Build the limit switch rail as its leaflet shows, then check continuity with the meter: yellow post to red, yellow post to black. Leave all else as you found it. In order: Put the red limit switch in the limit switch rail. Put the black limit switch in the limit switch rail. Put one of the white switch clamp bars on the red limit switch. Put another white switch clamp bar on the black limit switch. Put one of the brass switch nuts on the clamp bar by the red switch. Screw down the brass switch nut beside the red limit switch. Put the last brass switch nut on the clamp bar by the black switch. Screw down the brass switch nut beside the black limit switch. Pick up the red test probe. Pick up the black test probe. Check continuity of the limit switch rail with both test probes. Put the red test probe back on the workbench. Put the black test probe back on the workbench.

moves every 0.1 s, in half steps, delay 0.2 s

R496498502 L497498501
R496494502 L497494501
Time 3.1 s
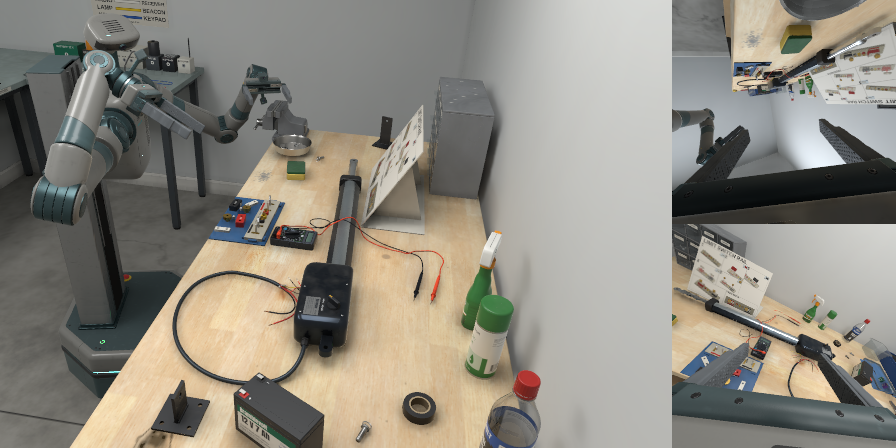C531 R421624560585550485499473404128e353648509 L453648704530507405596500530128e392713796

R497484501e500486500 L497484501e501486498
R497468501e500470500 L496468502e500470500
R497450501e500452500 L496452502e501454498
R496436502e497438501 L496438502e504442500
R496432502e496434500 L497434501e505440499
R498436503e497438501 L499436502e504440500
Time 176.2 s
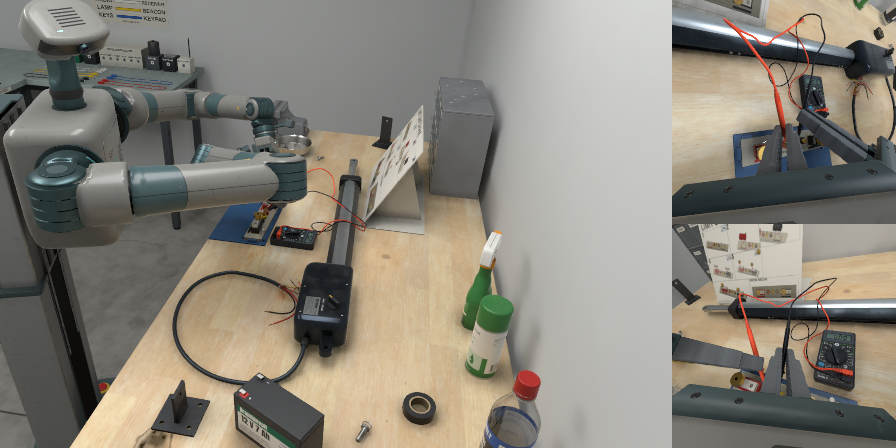C531 R474686587574561530510534407008e478625505 L468687599525583450489451413008e385647682

R496494475e505492487 L495492476
R495496472 L494496474
R494502474 L496502475
R494504478 L497504477
R497510485 L496510484
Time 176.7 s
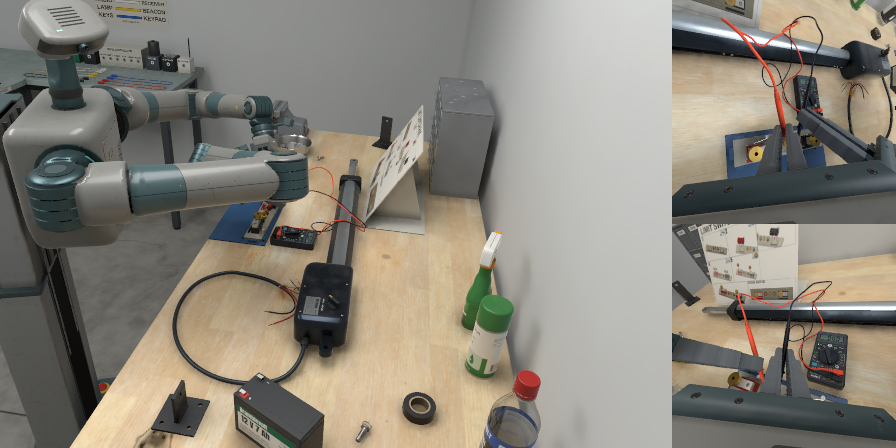C531 R474685583574561530510534407008e479624503 L468686595525583450489451413008e387647681

R498516492 L496516491
R499514495 L498516496
R498512496 L499512497
R498510496 L499508497
R498508496 L499506497
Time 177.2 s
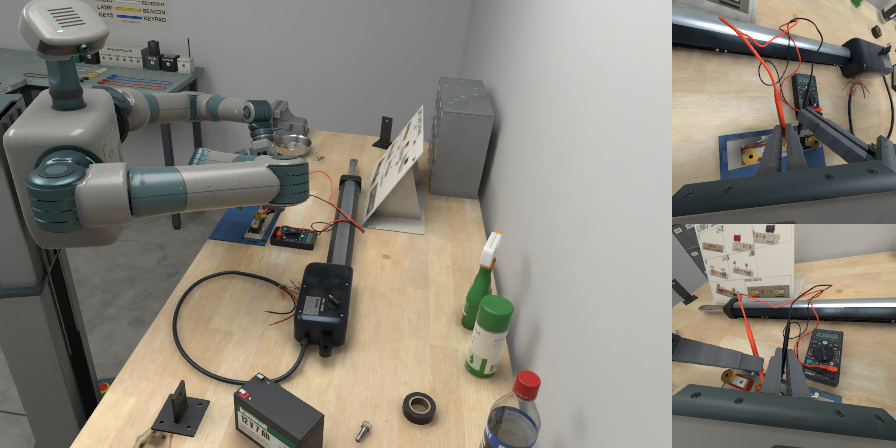C531 R474687581574561530510534407008e480625502 L467688593525583450489451413008e388649681

R499506497 L499506497
hold
hold
hold
hold
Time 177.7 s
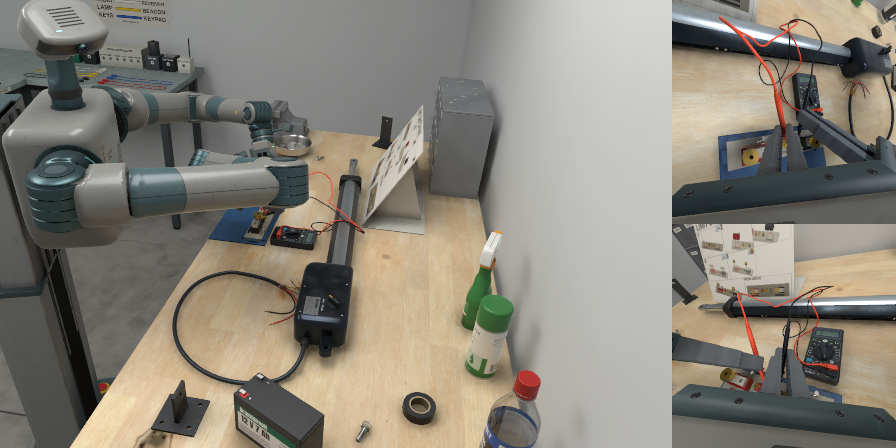C531 R473688581573561530510535407008e480626501 L468689593525583450489451414008e388649681

hold
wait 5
R500480493 L497494498
R501460487e506466490 L498484499
R505442464 L498474499
R506438437 L499464502
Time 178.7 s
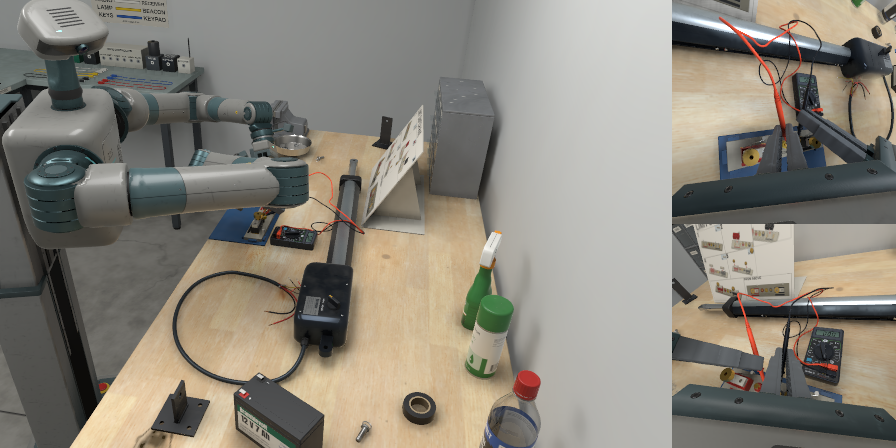C531 R473688581573561530509535407008e480626501 L468689593525583450489451414008e388649680

R512444415497496501500 L499464509
R522450406496494500500 L502464517
R534460413492486502500e523448379 L505468528
R544470424488480505500e518446368 L505468535
R556478435482470508500e511442349 L509468540
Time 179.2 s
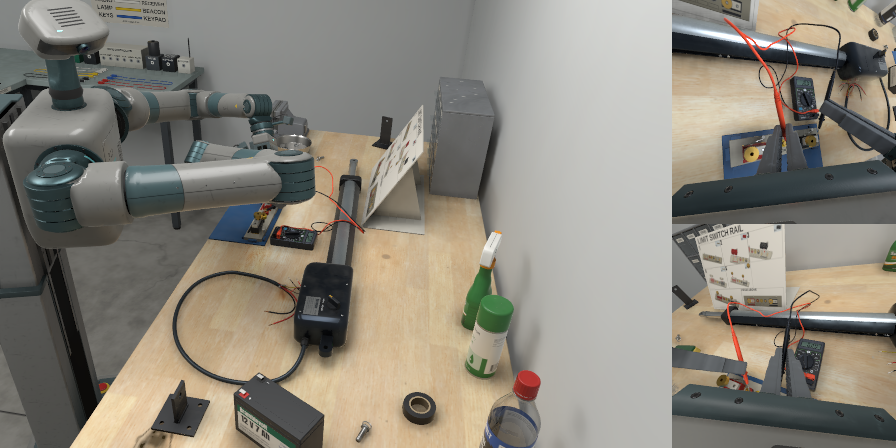C531 R475677570573561531511534406008e483617489 L468683594525583450489451413008e388647681

R565484443478464510500e502444344 L515470538
R569488448475460511500e493448348 L523472536
R573490450475458511500e484448359 L531472534
R572490451475458511500 L538472531503498499500
R573490450478458510500 L541474528
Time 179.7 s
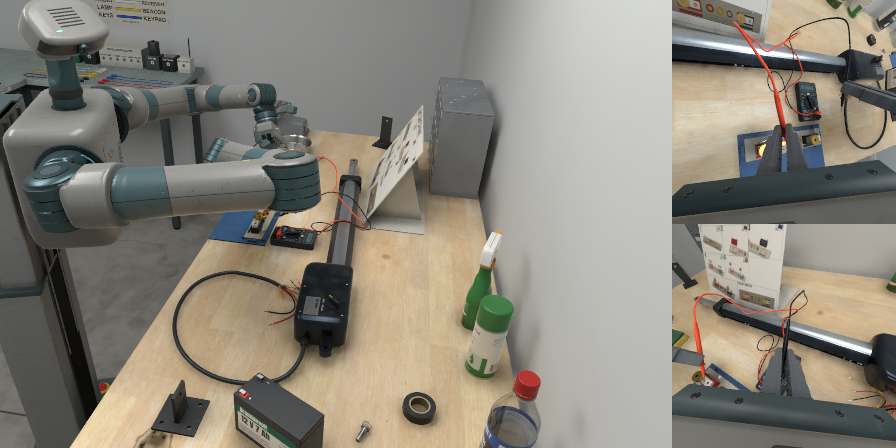C531 R487673556563569536528522407008e485606461 L470677602525583450489451413008e386643682

R573488450478458510500 L544474528
R572490447478458510500 L544476528
R571488449475458511500 L531482518
R571488449475458511500e479466456
R571488449475456511500e484472472
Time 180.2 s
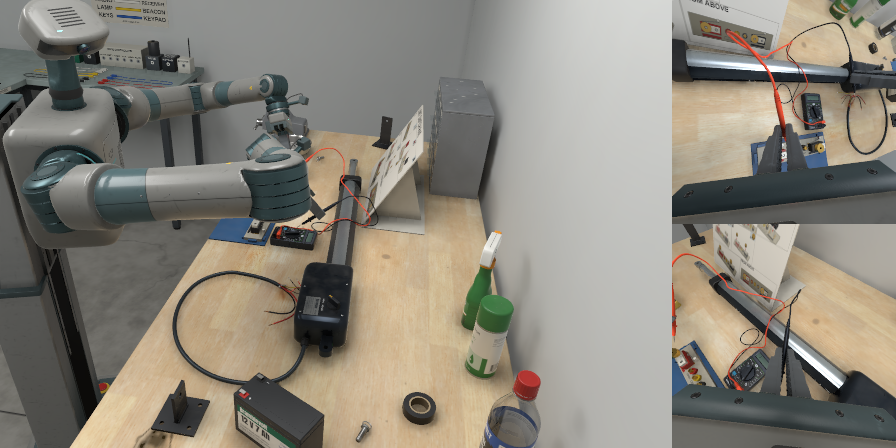C531 R502672546546580539554510416008e480597438 L479672609525583451490452413008e391642681

R574486448476456509500
R573488445476458509500
R573488445476458509500
R573490445476458509500
R572490447476458509500
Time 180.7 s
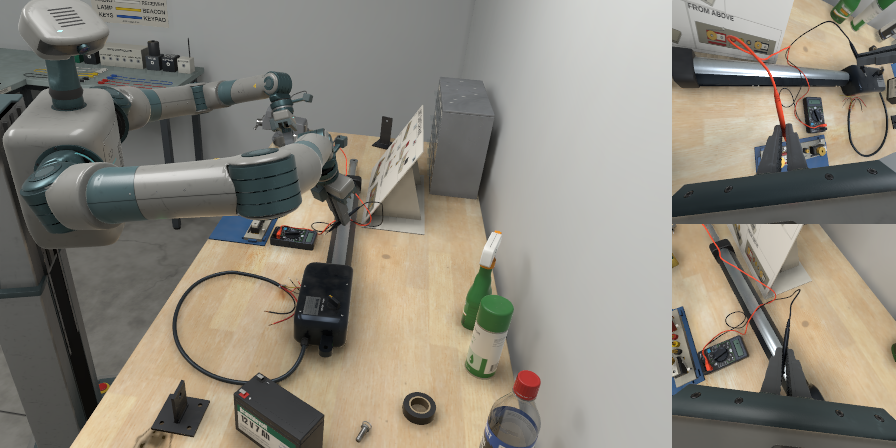C531 R517670536528589535576502435008e477592431 L481671610526584451490452413008e393642681

R572494447476460509500
R575500451479462509500
R580512454483468506500
R586524459485474505500
R592540465489482503500
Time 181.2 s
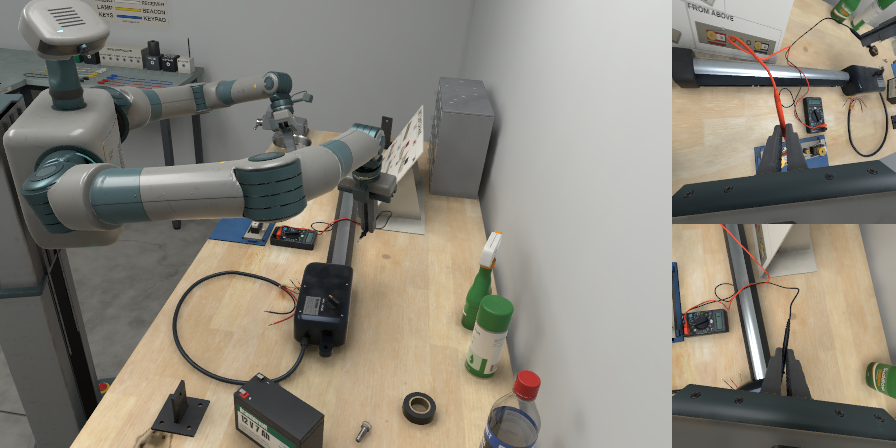C531 R533668525512596526591500458008e479596436 L481671610526584451490452413008e393642681

R597552472493490500500
R599564476
R597572480
R582574482
R563574487
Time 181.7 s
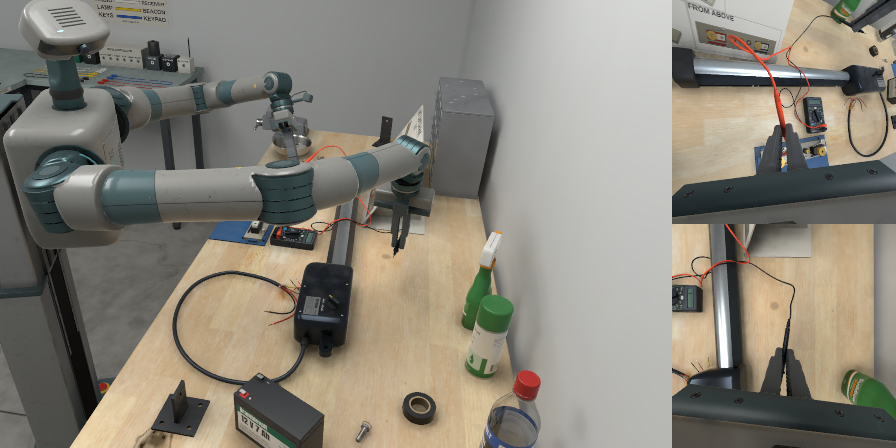C531 R552676519505598520596501471008e484605448 L481671610526584451490452413008e392642681

R540570491
R524568495
R512566495
R506564497
R502556497
